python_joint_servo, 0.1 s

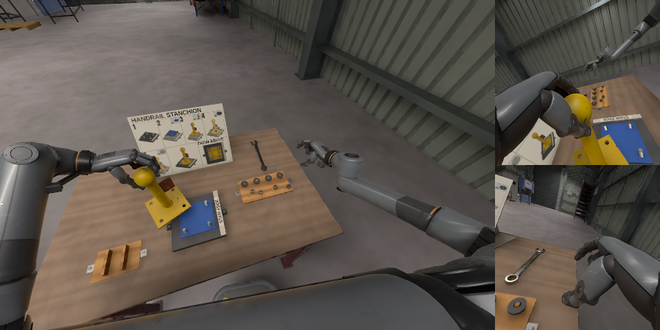R joints 6 68 -36 94 -12 -5 103, 608 -334 969, 38 37 -85, 92 -10 37, 46, tips 17 4 123, 27 90 124, 6 44 75, -13 40 67. L joints 4 43 14 114 105 -87 -33, 467 247 1106, -11 -49 -86, -46 79 -39, 44, tips 15 -9 125, 26 -70 124, 6 -69 124, -14 -43 56. Torso joints 774. Base. Camera 128 -10 1524, 63 -9 -77, -14 -99 0
right.servo_j([0.101, 1.190, -0.628, 1.644, -0.215, -0.082, 1.802])
right.gripper.move(0.046)
right.move_thumb(0.017, 0.004, 0.123)
right.move_index(0.027, 0.090, 0.124)
right.move_middle(0.006, 0.044, 0.075)
right.move_ring(-0.013, 0.040, 0.067)
left.servo_j([0.073, 0.759, 0.249, 1.991, 1.836, -1.522, -0.569])
left.gripper.move(0.044)
left.move_thumb(0.015, -0.009, 0.125)
left.move_index(0.026, -0.070, 0.124)
left.move_middle(0.006, -0.069, 0.124)
left.move_ring(-0.014, -0.043, 0.056)
torso.move(0.774)
base.move(0.000, 0.000, 0.000)

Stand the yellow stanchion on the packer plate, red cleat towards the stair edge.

right.servo_j([0.093, 1.189, -0.620, 1.646, -0.217, -0.078, 1.801])
right.move_index(0.027, 0.089, 0.124)
left.servo_j([0.152, 0.749, 0.144, 2.018, 1.908, -1.615, -0.603])
left.gripper.move(0.029)
left.move_thumb(0.019, -0.040, 0.122)
left.move_index(0.025, -0.055, 0.120)
left.move_middle(0.006, -0.054, 0.118)
left.move_ring(-0.013, -0.043, 0.056)
base.move(0.000, 0.000, 0.001)
